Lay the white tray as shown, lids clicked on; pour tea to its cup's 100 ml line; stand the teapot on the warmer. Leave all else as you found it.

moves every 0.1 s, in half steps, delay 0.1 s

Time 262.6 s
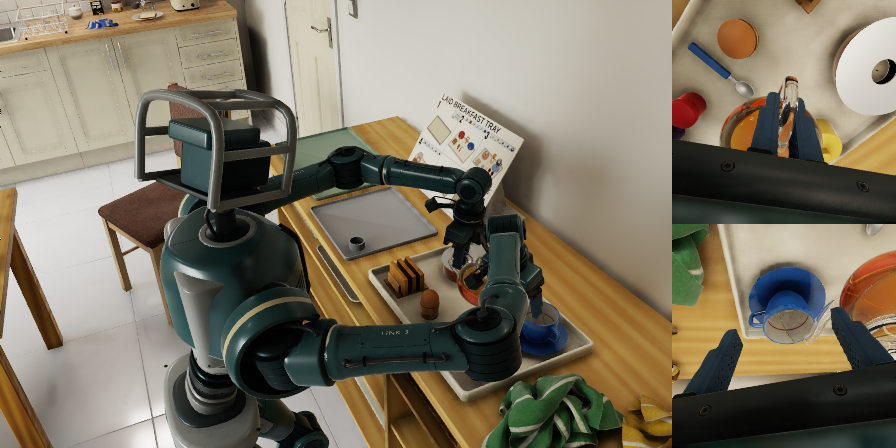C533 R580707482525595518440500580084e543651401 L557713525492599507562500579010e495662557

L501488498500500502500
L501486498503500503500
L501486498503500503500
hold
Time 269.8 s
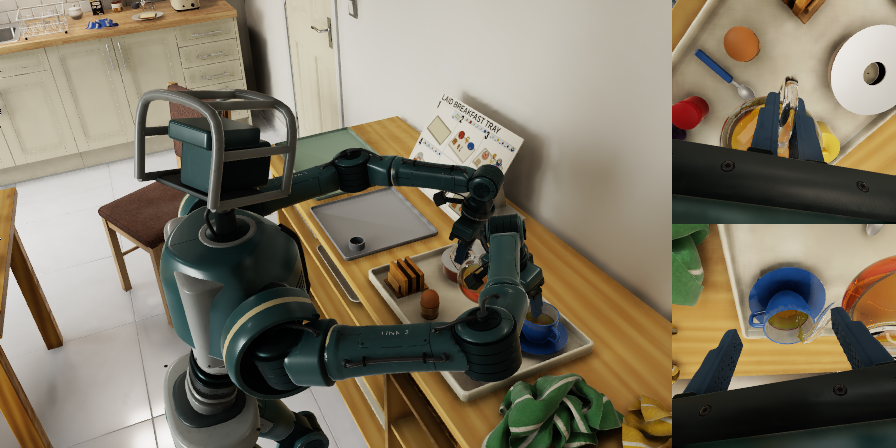C533 R580707482525595518440500580084e543651401 L558708524483598513562500579010e499660549

L500496500
L498504500494500493500
L499512502491500488500
L499514502490500486500
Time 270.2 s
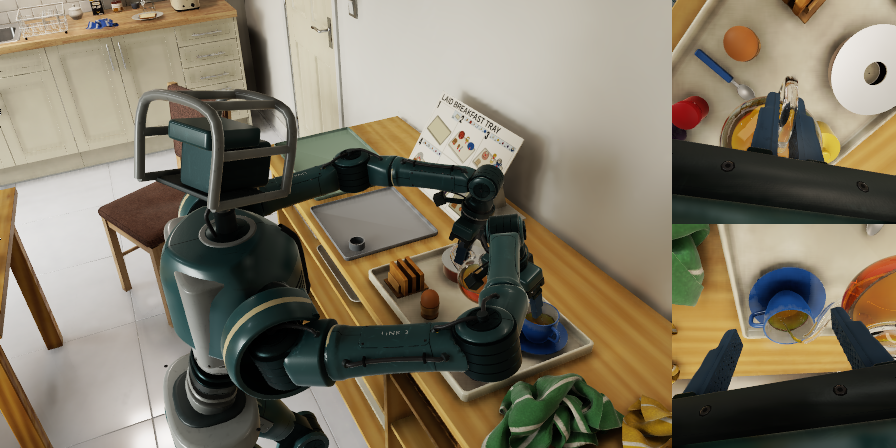C533 R580707482525595518440500580084e543651401 L558709524484598512562500579010e498660550

L498512500491500488500
hold
hold
L500496500497500497500
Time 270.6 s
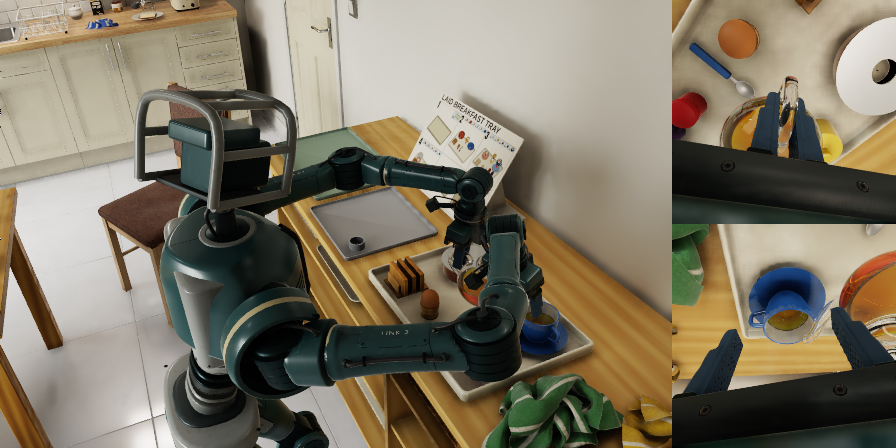C533 R580707482525595518440500580084e543651401 L557713525491599507562500579010e496663557

L500496500e499492502
Le500492500
hold
hold
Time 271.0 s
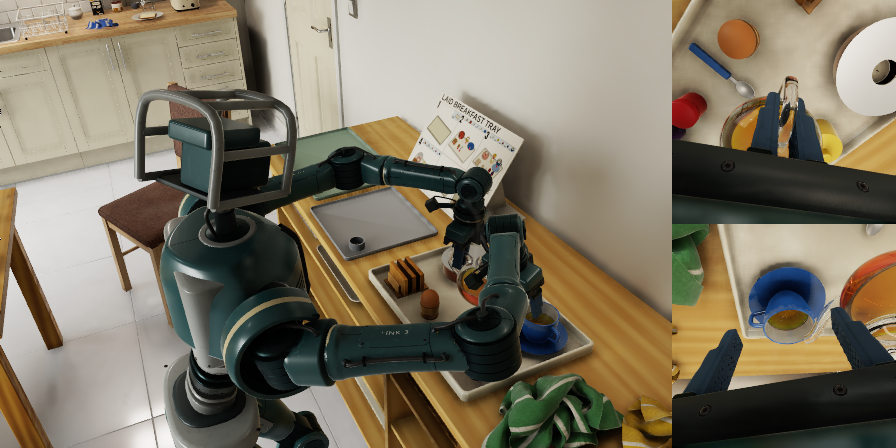C533 R580707482525595518440500580084e543651401 L557713525491599506562501579010e495662557

hold
hold
hold
R491488471500512506500 L502504500493500489500
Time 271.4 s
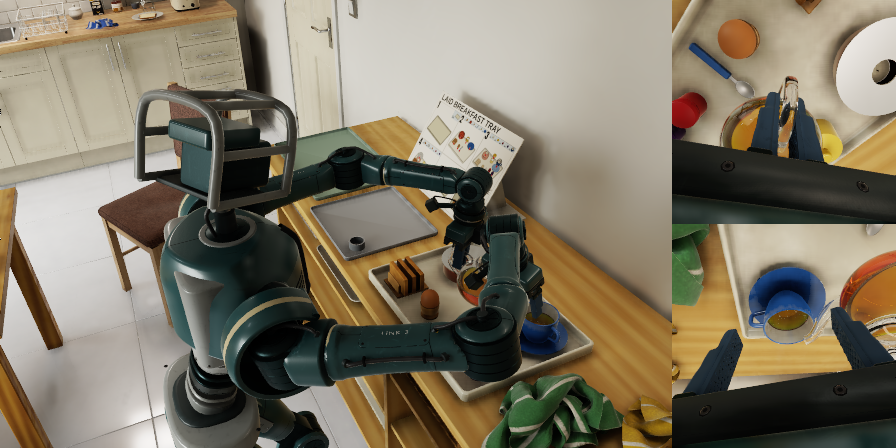C533 R580707482525595518440500580084e543651401 L557713525491599506562500579010e495662557

R480474439501526512500 L500514500487500483500
R472464408500538516500 L498520500484500479500e474516550
R466466389497544521500 L500522498482500478500e473518548
R463468377496548524500 L503524497481500476500e473520546
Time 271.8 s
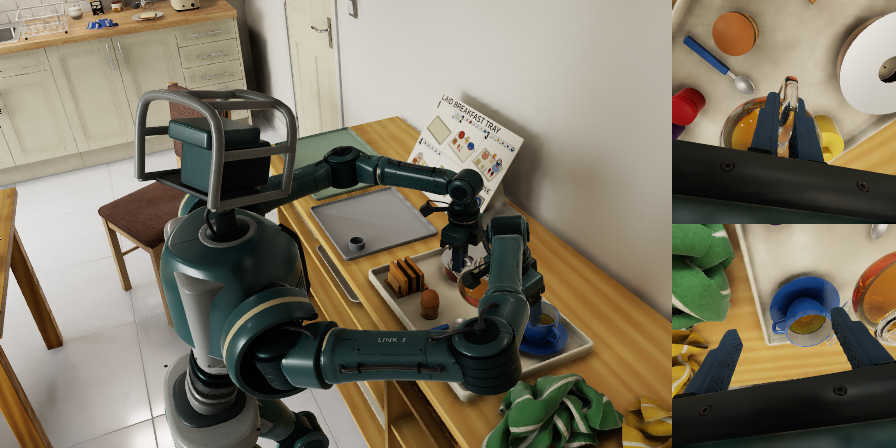C533 R578703474522596516450497587084e540650392 L557715525499600501562500578010e492665564

R462474374494550524500 L503518497482498478500e473524540
R462482374491552523500 L502494501485494483500e479514530
R463490377490550519500 L502466510491490488500
R467496397492542517500 L500442523496484493500
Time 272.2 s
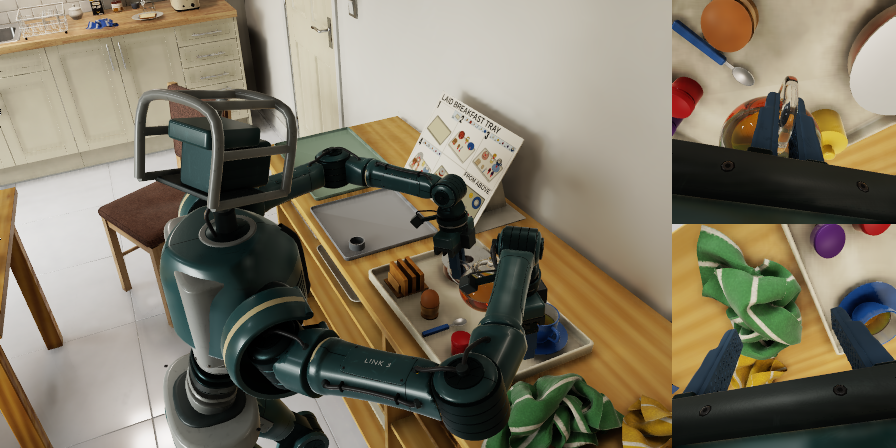C533 R569697445508599506490495599084e532650375 L558720525514598489561500580010e486669572

R476500423493532512500 L498430540497478497500
R486502460496518507500 L498432558497474497500
R495500487497506503500 L500444572497474497500e474470527
L498456581498474499500
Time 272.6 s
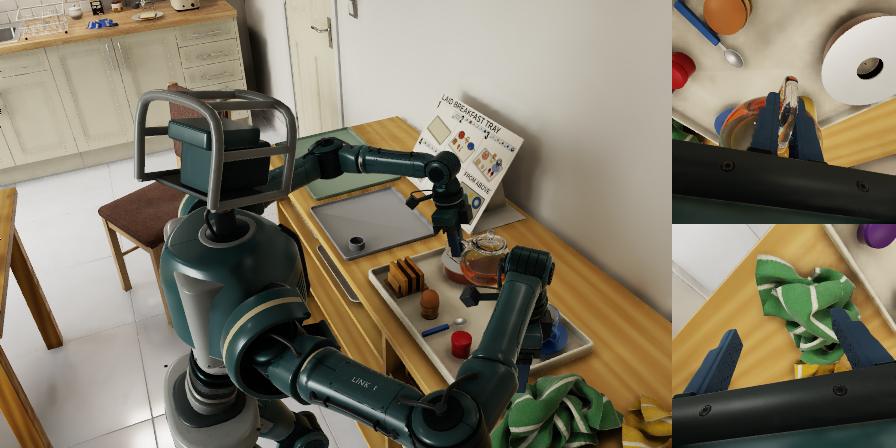C533 R564696428500600501514499599084e525653365 L557708533518598490548500588010e483664576

L497470583500472498500
L496482580500470498500
L497490569499472496500
L498496550499474496500
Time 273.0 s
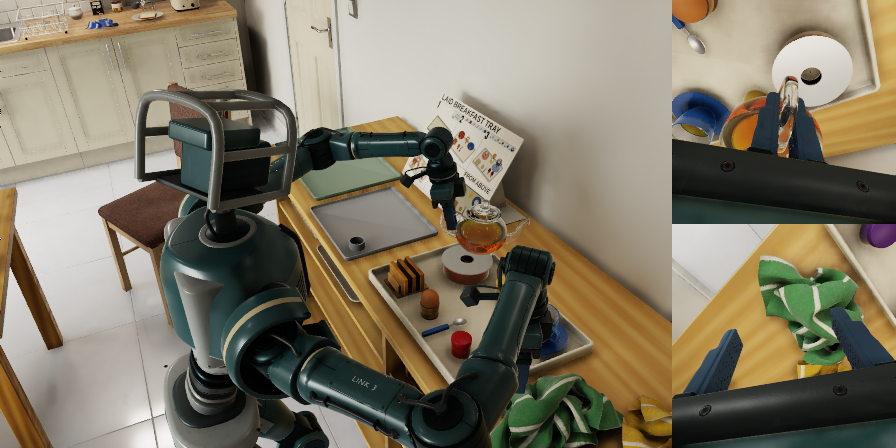C533 R564696428500600500514500599084e525653365 L557702548519598493531500595010e477661581

L500500531499480496500
L501500512500488498500
hold
L500496498501500496500
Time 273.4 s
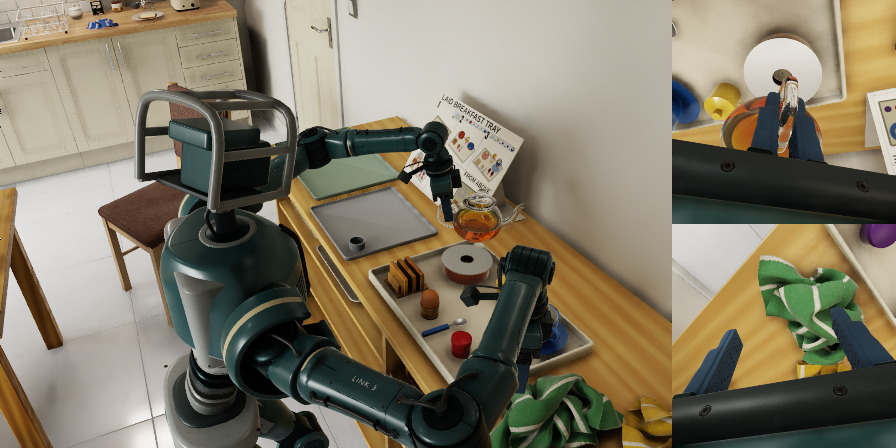C533 R564696428500600500514500599084e525653365 L556702558520598496514501599010e475661583

hold
hold
L494510500
L486526502
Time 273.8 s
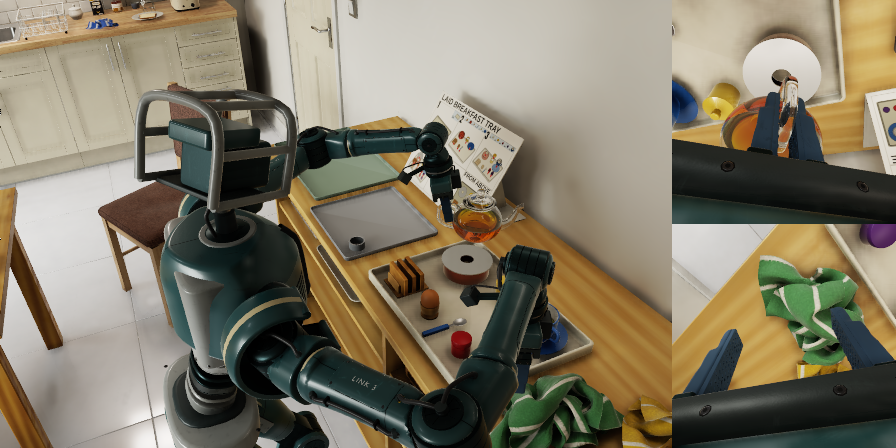C533 R564696428500600500514500599084e525653366 L556702558520598497514500599010e474661583

L481540505e482516517
L479542505e480516518
L482534503e481514515
L486526503e485512512
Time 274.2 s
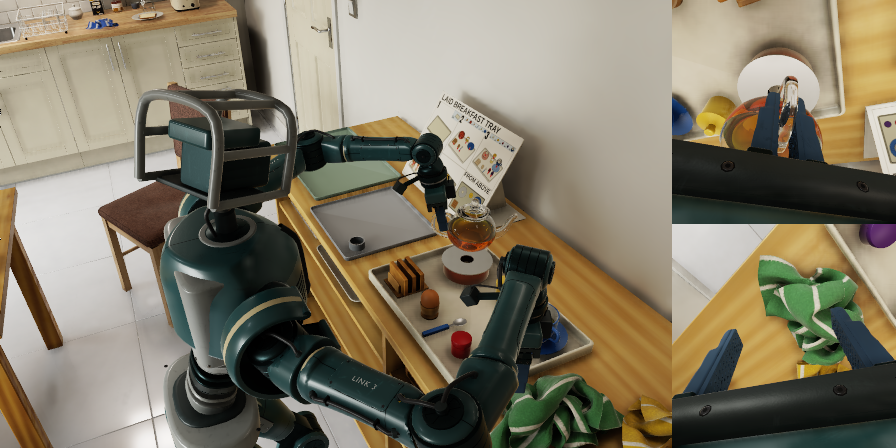C533 R564696428500600500514500599084e525652366 L553710559520598497514500599010e471665586

L494518501
L496516501
L500518500
L502518500
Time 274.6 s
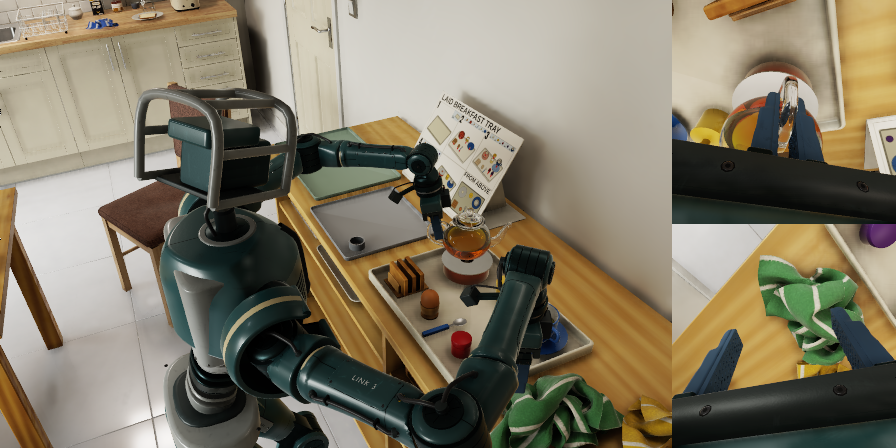C533 R564696428500600500514500599084e525652365 L551716559520598497514500599010e469667588

L500518500
L500518500502500500530
L500510500
hold
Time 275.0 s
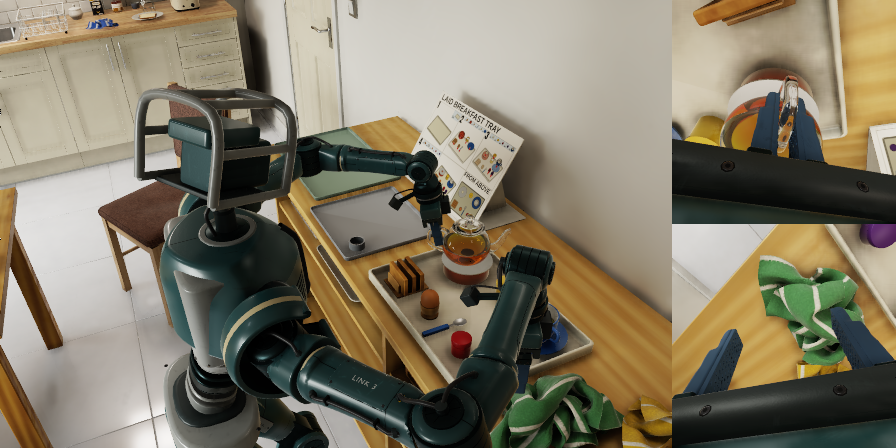C533 R564696428500600500514500599084e525652365 L551720559520598497514500599010e469669588

hold
hold
hold
hold
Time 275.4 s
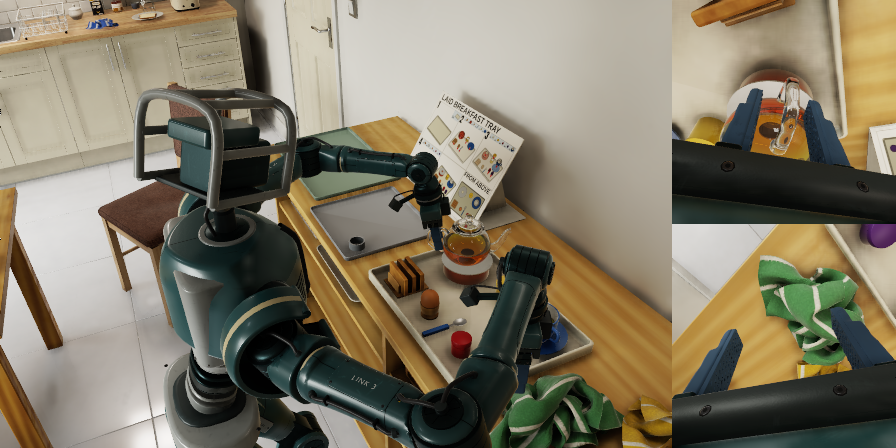C533 R564696428500600500514500599084e525652365 L551721559521598497514500599040e469669588

L500500500
hold
hold
R500500500500500500526 L500472500
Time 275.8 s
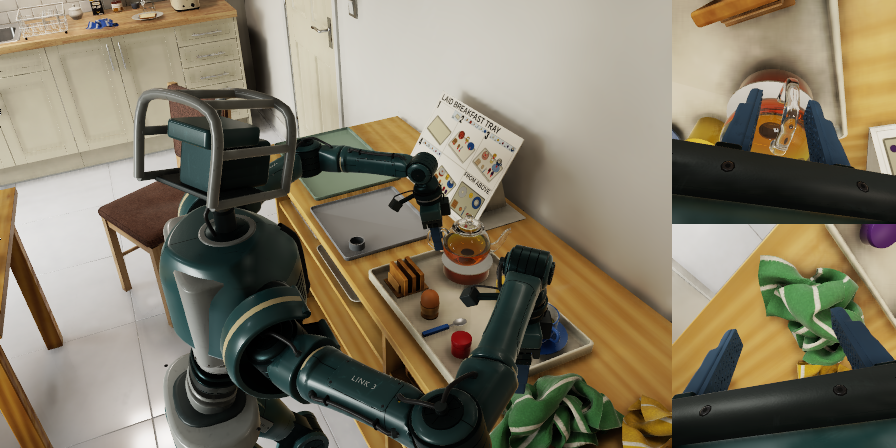C533 R564696428500600500514500599084e525652365 L551721559521598497514500599040e469670588

L500442500
L501416498
L496410491500500500540e500458498
L474416461499498496540e489460505
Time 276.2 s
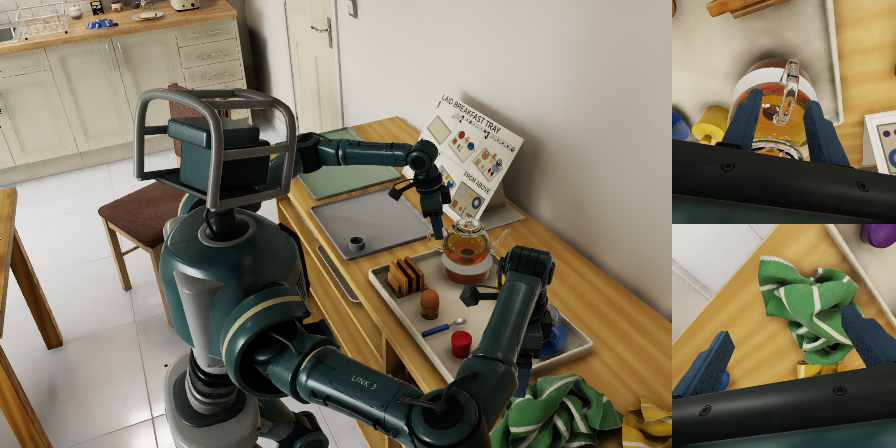C533 R564696428500600500514500599105e525652365 L551711559521598498514500599040e469665587

L449432430500494492540e482466509
L435446413500492492540
L431452408500492492540
L430456404499492490540
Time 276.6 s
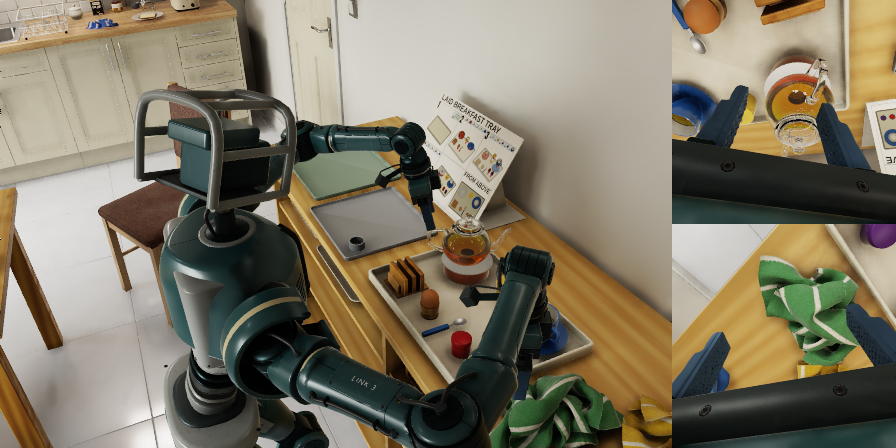C533 R564696428500600500514500599110e525653365 L542695546526597498510499599069e467658589

L429460400499492490500
L427466399498492492500e514462482
L427470399498492492500e523462476
L427476399498492490500e530460465
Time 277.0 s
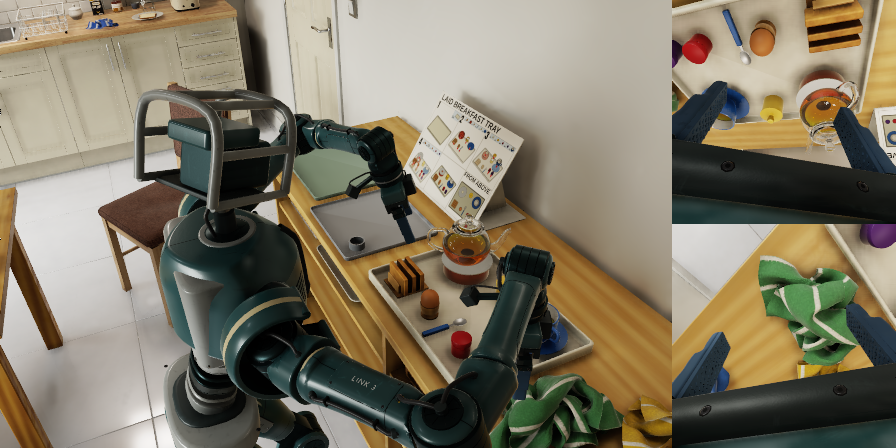C533 R564696428500600500514500599110e525652366 L527687526533595500504498600105e468652587

L430482402498492490500
L442490420498492492500
L458496441499494494500
L478500469
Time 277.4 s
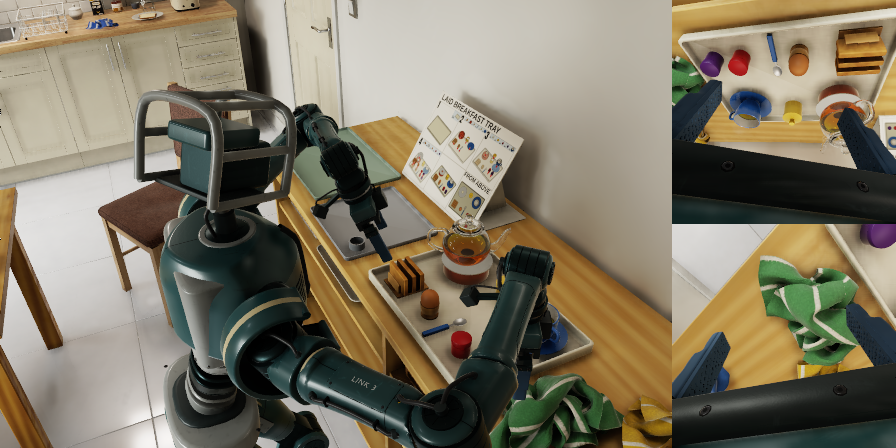C533 R564696428500600500514500599110e525653366 L513683506539592502498499600109e475643578

L491500490
hold
hold
hold
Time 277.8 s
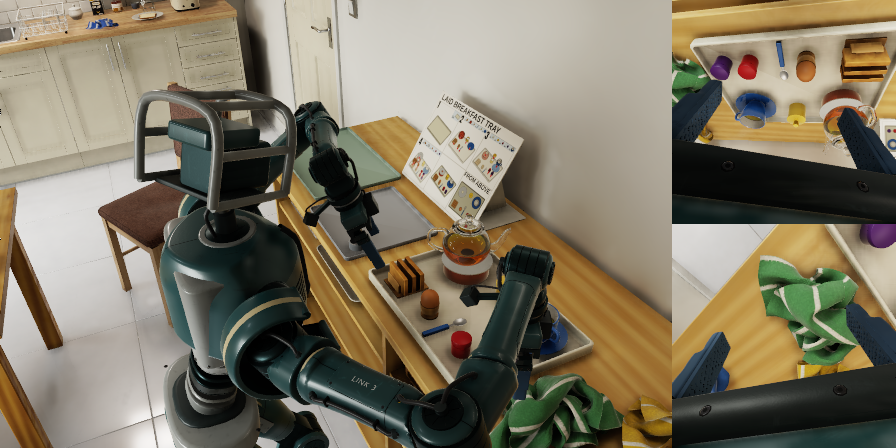C533 R564696428500600500514500599110e525653366 L510683502541591502497500600109e477641576

hold
hold
hold
hold
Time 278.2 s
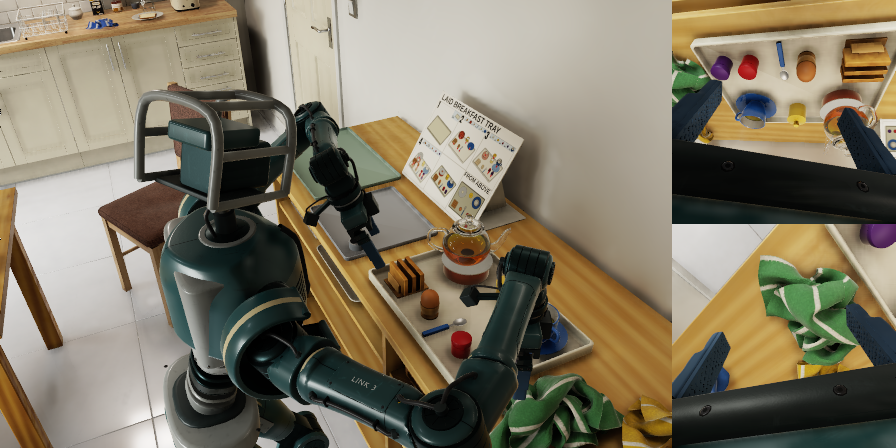C533 R564696428500600500514500599110e525653365 L510683502540591502497500600109e477641576

hold
hold
hold
hold
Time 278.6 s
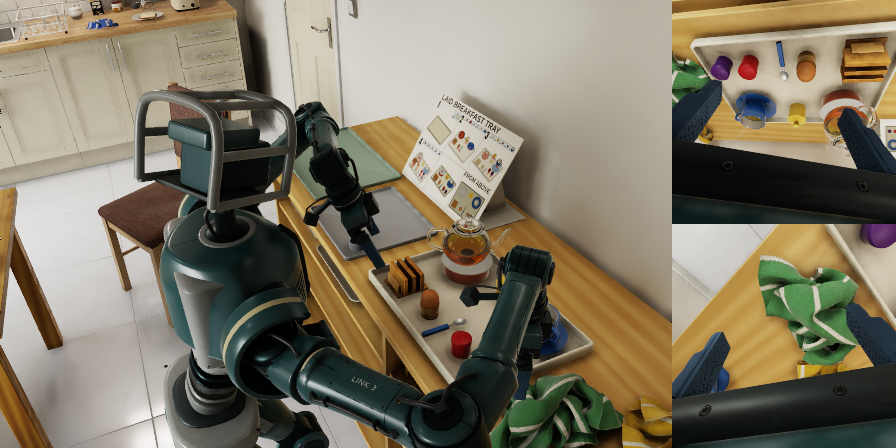C533 R564696428500600500514500599110e525653365 L510683502540591502497500600109e477641576

hold
hold
hold
hold
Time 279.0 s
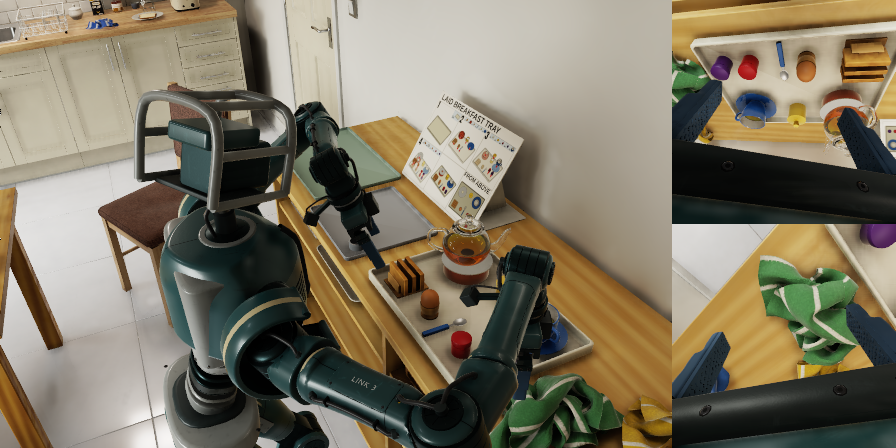C533 R564696428500600500514500599110e525653365 L510683502540591502497500600109e477641576

done
